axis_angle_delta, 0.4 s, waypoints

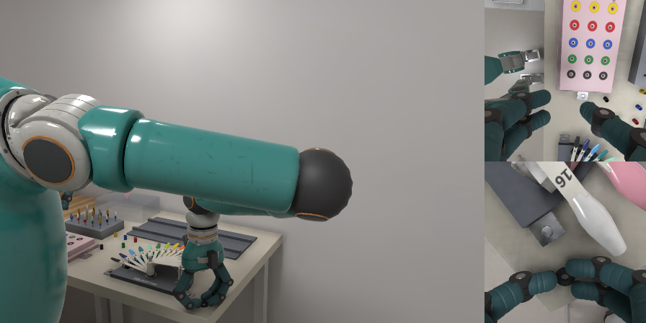R 258 -329 -1, -1 -1 -100, 77 -63 -1, 9, tips 0 -16 129, 12 8 130, -12 12 131. L 331 79 143, 0 1 -100, 99 -16 0, 29, tips 0 24 146, 12 -22 147, -12 -22 147. Base. Camera -401 -586 474, 94 25 -23, 26 -96 1

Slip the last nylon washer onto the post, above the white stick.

right position: -0.1 0.0 0.2; rotation: 0.10 0.14 0.99 0.5; gripper: 0.0; thumb: 0.0 0.5 -0.1; index: 0.0 -0.3 -0.1; middle: 0.0 -0.2 -0.1
left position: 0.0 0.0 0.0; thumb: 0.0 0.1 -0.1; index: 0.0 0.0 0.0; middle: 0.0 0.0 0.0
